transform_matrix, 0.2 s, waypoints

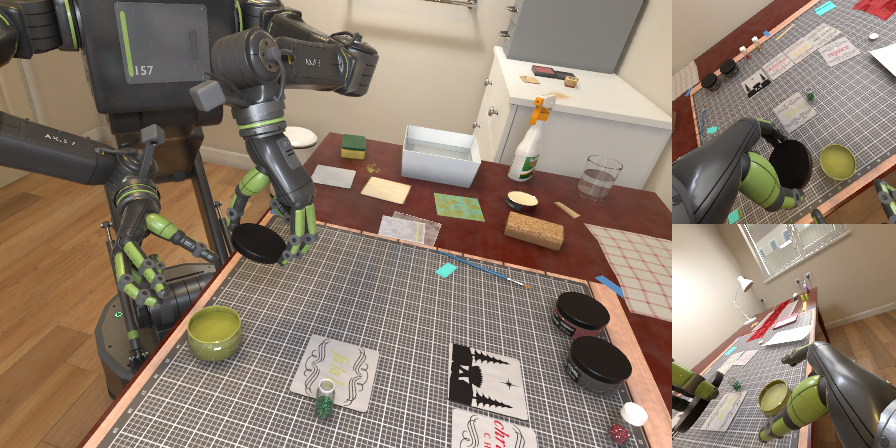R 545 -98 87, 75 52 -40, 60 -79 11, 94, tips 15 -8 124, 23 98 127, 6 102 125, -10 40 66, -21 39 59. L 580 -2 142, -11 -31 -94, -75 -60 28, 68, tips 15 -6 124, 24 -88 125, 6 -89 125, -10 -42 56, -22 -42 51. Camera 1027 -185 479, -70 47 -54, 50 86 10
right matrix: 0.261 0.602 0.754 0.545 0.326 -0.791 0.518 -0.098 0.909 0.110 -0.402 0.087; gripper: 0.094; thumb: 0.015 -0.008 0.124; index: 0.023 0.098 0.127; middle: 0.006 0.102 0.125; ring: -0.010 0.040 0.066; little: -0.021 0.039 0.059
left matrix: 0.651 -0.752 -0.105 0.580 -0.739 -0.596 -0.313 -0.002 0.173 0.282 -0.944 0.142; gripper: 0.068; thumb: 0.015 -0.006 0.124; index: 0.024 -0.088 0.125; middle: 0.006 -0.089 0.125; ring: -0.010 -0.042 0.056; little: -0.022 -0.042 0.051

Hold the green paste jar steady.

right matrix: 0.385 0.493 0.780 0.555 0.341 -0.861 0.376 -0.098 0.858 0.121 -0.500 0.063; thumb: 0.015 -0.009 0.124; index: 0.023 0.102 0.126; middle: 0.006 0.103 0.125; ring: -0.010 0.041 0.066
left matrix: 0.601 -0.798 -0.045 0.587 -0.795 -0.591 -0.138 -0.031 0.084 0.119 -0.989 0.122; gripper: 0.054; thumb: 0.016 -0.035 0.121; index: 0.023 -0.074 0.125; middle: 0.006 -0.074 0.123; ring: -0.011 -0.042 0.056; little: -0.021 -0.041 0.052
